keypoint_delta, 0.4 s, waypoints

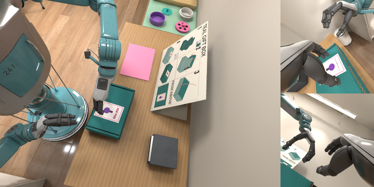R -193 554 131, 97 20 14, 20 -98 2, 52, tips 15 14 125, 21 81 125, 4 80 125. L -92 566 223, 0 100 -2, 17 2 99, 76, tips 15 -2 124, 21 -92 126, 4 -93 125. Base. Camera 691, 10 90 42, 99 -12 0

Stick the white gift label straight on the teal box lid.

R494489482494539507507451510t500473498i500521500m500526500 L528466584493508500508488459t500514499i500486499m500487500 B500500500
